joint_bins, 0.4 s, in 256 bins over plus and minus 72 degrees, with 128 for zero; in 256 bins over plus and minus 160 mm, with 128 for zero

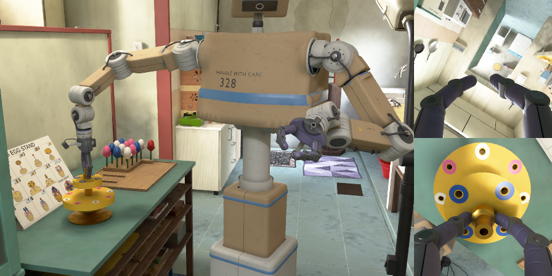R joints 59 81 -91 77 -58 1 -155, 249 -610 185, -1 -1 -100, -47 -88 2, 26, tips 0 -21 147, 0 22 148. L joints 7 40 -24 128 24 -48 -33, 517 327 467, 99 4 -14, -10 85 -52, 16, tips 0 16 146, 0 -16 147. Torso joints 692. Base. Camera 1327 635 691, -82 -52 -23, -54 84 -1

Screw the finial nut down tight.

135 127 120 127 129 130 156 17 128 148 115 128 98 106 128 128 128 128 128 128 128 32 128 128 128 128 128 128 128 128 128 128
